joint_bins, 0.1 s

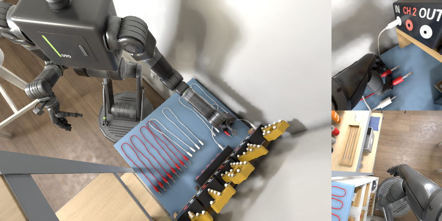R joints -15 8 -19 140 5 -100 90, 263 -88 122, 4 69 -72, 53 -62 -58, 96, tips 15 -12 123, 21 106 124, 4 106 125, -13 107 122, -28 104 102. L joints -6 26 50 74 -15 -72 94, 153 746 -3, 22 20 -96, 69 -72 0, 10, tips 17 -29 106, 18 -65 108, 6 -43 74, -10 -40 66, -22 -39 60. Torso joints 363. Base. Camera 449 380 940, -35 -1 -94, -11 99 3

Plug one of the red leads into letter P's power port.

128 128 128 128 128 128 128 255 128 128 128 128 128 128 128 128 128 128 128 128 128 128 128 128 128 128 128 128 128 128 27 128 128 128 128 128 128 128 128 128 128 128 128 128 128 128 128 128 128 128
